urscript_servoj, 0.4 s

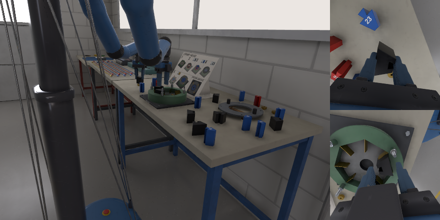R joints -44 35 67 0 -103 123, 480 178 125, 0 0 -100, -98 -19 0, 48. L joints 36 32 68 0 -99 4, 521 534 90, 0 0 -100, -64 77 0, 37. Torso joints 805. Base. Camera -223 -827 402, 55 76 -34, 82 -57 4
servoj([-0.7731, 0.6179, 1.1751, 0.0048, -1.7891, 2.1495]) # right
rq_move(124) # right
servoj([0.6227, 0.5539, 1.1785, -0.0031, -1.7299, 0.0698]) # left
rq_move(154) # left
set_torso([0.805])
set_base([0.000, 0.000, 0.0000])

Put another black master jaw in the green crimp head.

servoj([-0.6349, 0.3910, 1.5961, -0.0012, -1.9858, 2.3371]) # right
rq_move(102) # right
servoj([0.4595, 0.5103, 1.4418, -0.0025, -1.9509, 0.5623]) # left
rq_move(184) # left
set_base([0.000, 0.000, -0.0003])
